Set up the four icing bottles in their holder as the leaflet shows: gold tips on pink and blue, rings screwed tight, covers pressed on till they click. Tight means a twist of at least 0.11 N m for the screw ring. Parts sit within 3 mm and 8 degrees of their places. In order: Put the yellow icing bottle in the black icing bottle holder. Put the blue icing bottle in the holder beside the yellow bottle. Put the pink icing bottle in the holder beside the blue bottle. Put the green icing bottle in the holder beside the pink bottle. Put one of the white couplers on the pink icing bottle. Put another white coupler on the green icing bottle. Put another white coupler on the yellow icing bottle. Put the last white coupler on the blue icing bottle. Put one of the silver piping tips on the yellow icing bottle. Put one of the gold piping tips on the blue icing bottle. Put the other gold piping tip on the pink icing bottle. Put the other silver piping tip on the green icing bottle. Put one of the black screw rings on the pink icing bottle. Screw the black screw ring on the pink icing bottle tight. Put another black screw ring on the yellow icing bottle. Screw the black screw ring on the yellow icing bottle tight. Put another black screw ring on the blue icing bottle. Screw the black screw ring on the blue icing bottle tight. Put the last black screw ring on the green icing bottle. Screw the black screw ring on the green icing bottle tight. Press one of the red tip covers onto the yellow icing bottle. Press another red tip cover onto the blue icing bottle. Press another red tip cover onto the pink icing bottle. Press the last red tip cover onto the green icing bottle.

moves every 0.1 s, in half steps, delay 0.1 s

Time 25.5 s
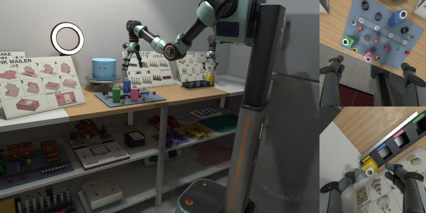C519 R609578745499600500400499502056t500463645i512536646m488535646e667511691 L465561614500600500557500582126t500575645i512426647m488426647e525530569

B507515551
B508517559
B508518565
B508520571
B509522577
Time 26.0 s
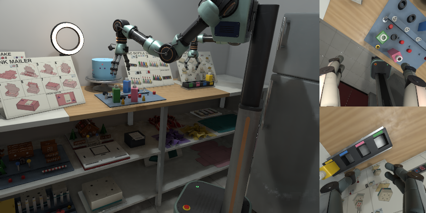C519 R562578734500600500402500480056t500463645i512536646m488535646e627511694 L450562575500600500537500593126t500575645i512426647m488426647e519530541

B509522580
B509522581
B510523581
B510522577
B509521574
